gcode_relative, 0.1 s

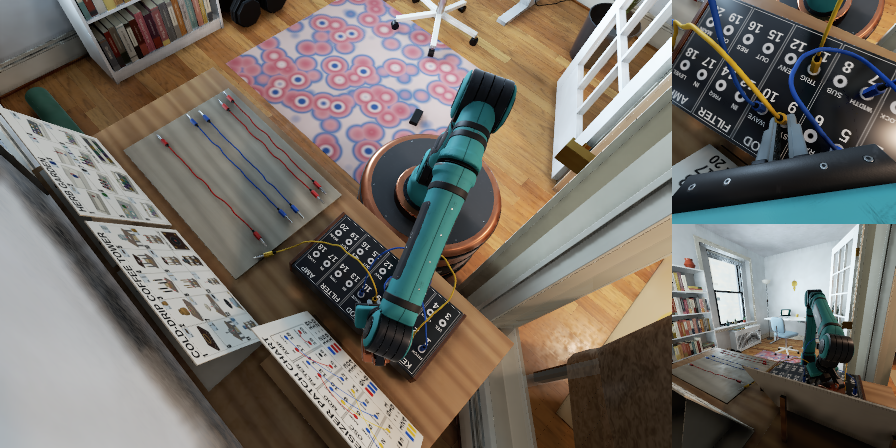R 685 106 87, -42 -30 -86, -57 82 0, 11. Base. Camera 1005 149 1113, -39 -23 -89, -60 79 6

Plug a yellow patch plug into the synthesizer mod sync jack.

G91 G1 X0.0 Y0.0 Z0.0 A0.0 B0.0 C0.0 S25.9
